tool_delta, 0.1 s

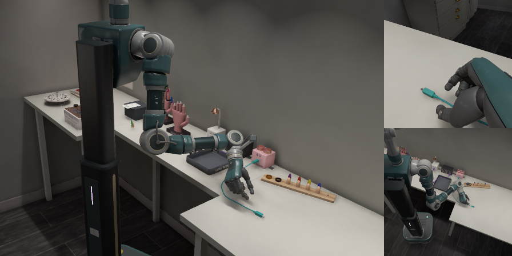R 245 763 1218, 53 77 -35, -55 -1 -84, 16, tips 15 25 124, 15 69 125, 7 43 74, -10 40 66, -21 39 60. Base. Camera 823, 2 38 92, 100 -4 0

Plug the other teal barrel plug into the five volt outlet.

R506518508494500507499t500500500i500500500m500500500r500500500l500500500 B500500500
